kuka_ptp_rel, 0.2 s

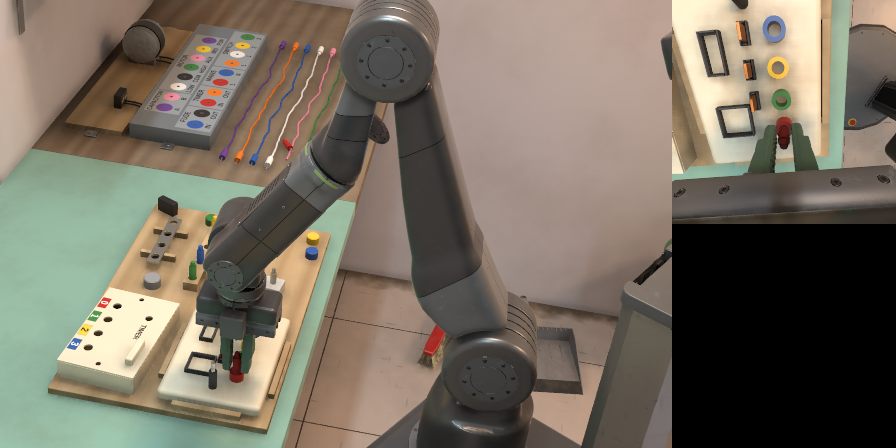R joints -32 30 115 0 35 -88, 383 123 63, 0 0 -100, -87 -50 0, 16. Torso joints 452. Base. Camera -423 990 1107, 50 -66 -56, -76 -64 8

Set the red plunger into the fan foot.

GRIP(23.0)
